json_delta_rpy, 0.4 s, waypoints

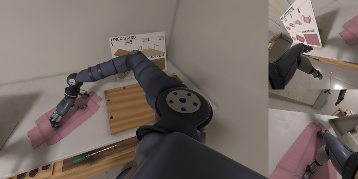R 539 -134 -5, 1 2 -100, 12 99 2, 96, tips 16 -38 105, 21 130 107, 4 129 108, -13 131 104, -31 125 83. L 536 223 120, 0 0 -100, -100 3 0, 96, tips 15 12 123, 21 -106 124, 4 -106 125, -13 -107 122, -28 -104 102. Base. Head -58 46. Camera 90 -69 524, 37 -59 -72, -85 -53 0

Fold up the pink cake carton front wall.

{"right": {"position": {"x": 4.1, "y": 23.7, "z": -8.0}, "rotation": {"roll": 0.2, "pitch": 0.4, "yaw": 2.6}, "thumb": {"thumb_x": -0.2, "thumb_y": 1.2, "thumb_z": 1.0}, "index": {"index_x": 0.0, "index_y": 1.0, "index_z": 0.1}, "middle": {"middle_x": -0.3, "middle_y": -2.8, "middle_z": 2.1}, "little": {"little_x": 0.5, "little_y": -0.4, "little_z": 0.3}}, "left": {"position": {"x": 0.6, "y": 2.8, "z": -2.0}, "rotation": {"roll": -0.3, "pitch": 0.3, "yaw": -0.3}}, "base": {"forward": 0.0, "left": 0.0, "turn_left": -2.0}}
